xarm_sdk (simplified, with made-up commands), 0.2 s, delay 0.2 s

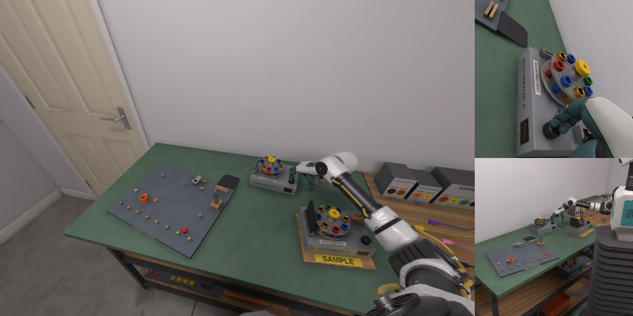R 481 -498 946, 9 -9 -99, 95 32 5, 77, tips 15 1 125, 23 93 125, 6 92 125, -10 40 66, -21 39 60. Base. Head -22 38. Camera 69 -35 1525, 73 -30 -62, -38 -93 0
arm.set_servo_cartesian([480.6, -497.9, 946.5, 176.9, 6.3, 108.4])
arm.set_gripper_position(684)
arm.move_thumb(14.5, 0.5, 124.6)
arm.move_index(22.9, 93.1, 125.3)
arm.move_middle(6.4, 92.3, 125.1)
arm.move_ring(-9.9, 40.2, 66.1)
arm.move_little(-21.1, 39.3, 59.8)
base.move(0.0, 0.0, 0.0)
head.move(-22.1, 38.0)

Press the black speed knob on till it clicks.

arm.set_servo_cartesian([495.4, -496.0, 957.5, 179.8, 3.8, 108.6])
arm.set_gripper_position(423)
arm.move_thumb(14.6, 17.4, 124.8)
arm.move_index(23.2, 76.8, 125.7)
arm.move_middle(6.4, 77.5, 125.9)
arm.move_ring(-10.1, 40.1, 65.3)
arm.move_little(-20.8, 39.3, 60.0)
base.move(0.1, 0.1, 0.1)
